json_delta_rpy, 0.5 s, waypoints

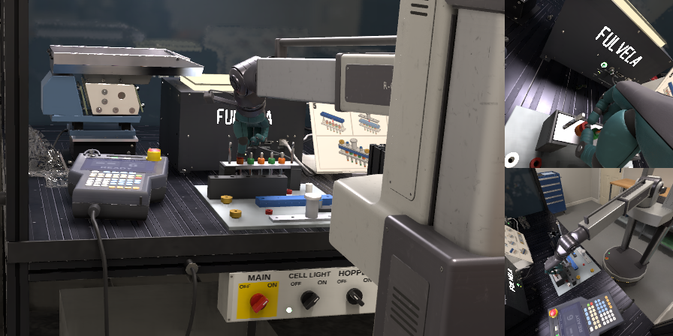R 898 115 83, -1 0 -100, 94 -35 0, 0, tips 18 36 104, 19 58 104, 7 33 76, -8 29 69, -18 31 61. Base. Camera -886 638 509, 93 -29 -23, -28 -96 6

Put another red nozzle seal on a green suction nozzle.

{"arm": {"position": {"x": 0.1, "y": 0.0, "z": -0.1}, "rotation": {"roll": 0.0, "pitch": 0.0, "yaw": -0.1}, "grip": 0.09, "thumb": {"thumb_x": -0.2, "thumb_y": -9.1, "thumb_z": -0.1}, "index": {"index_x": -1.1, "index_y": 9.3, "index_z": 1.7}, "middle": {"middle_x": -1.0, "middle_y": 2.2, "middle_z": 8.8}, "ring": {"ring_x": 0.0, "ring_y": 1.2, "ring_z": 4.5}, "little": {"little_x": -0.2, "little_y": 0.9, "little_z": 5.7}}, "base": {"forward": 0.2, "left": 0.6, "turn_left": 0.0}}
